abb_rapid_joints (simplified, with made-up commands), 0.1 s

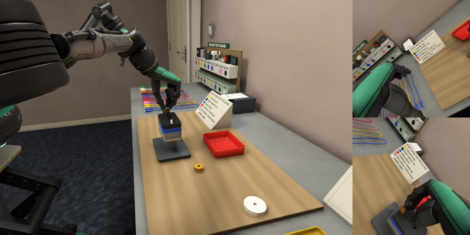R joints 119 21 -96 94 75 -65 54, 564 63 958, 1 0 -100, 90 43 1, 7, tips 15 36 124, 24 58 125, 6 58 125, -10 40 65, -22 39 60. L joints 97 78 -50 116 82 -91 35, 489 325 1067, 0 0 -100, -100 0 0, 96, tips 15 12 123, 21 -106 124, 4 -106 125, -12 -107 122, -28 -104 102. Torso joints 168. Camera 472 -537 1165, 19 90 -39, 98 -22 -3
T_ROB_R: MoveAbsJ [118.9,21.0,-96.0,94.4,75.0,-64.6,54.3], v10, fine, tool0;
T_ROB_R: g_MoveTo 7.1;
T_ROB_R: Set_thumb [14.8,35.6,124.3];
T_ROB_R: Set_index [24.1,57.8,125.2];
T_ROB_R: Set_middle [5.8,57.8,124.9];
T_ROB_R: Set_ring [-9.6,39.9,65.3];
T_ROB_R: Set_little [-21.7,38.7,59.7];
T_ROB_L: MoveAbsJ [97.1,78.2,-50.2,115.8,81.8,-91.3,34.6], v10, fine, tool0;
T_ROB_L: g_MoveTo 96.0;
T_ROB_L: Set_thumb [15.1,12.0,123.1];
T_ROB_L: Set_index [21.1,-105.7,124.2];
T_ROB_L: Set_middle [4.0,-106.2,125.3];
T_ROB_L: Set_ring [-12.5,-106.9,121.5];
T_ROB_L: Set_little [-28.1,-104.4,102.2];
Set_torso [167.5];

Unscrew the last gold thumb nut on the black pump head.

T_ROB_R: MoveAbsJ [122.9,12.0,-99.5,90.1,72.2,-79.8,84.7], v400, fine, tool0;
T_ROB_R: g_MoveTo 6.9;
T_ROB_R: Set_thumb [14.6,36.0,123.9];
T_ROB_R: Set_index [24.2,58.0,125.3];
T_ROB_R: Set_middle [5.8,57.9,125.0];
T_ROB_R: Set_ring [-9.6,39.9,65.8];
T_ROB_R: Set_little [-21.5,38.7,59.7];
T_ROB_L: MoveAbsJ [97.2,78.2,-50.1,115.7,81.8,-91.4,34.5], v10, fine, tool0;
Set_torso [166.7];
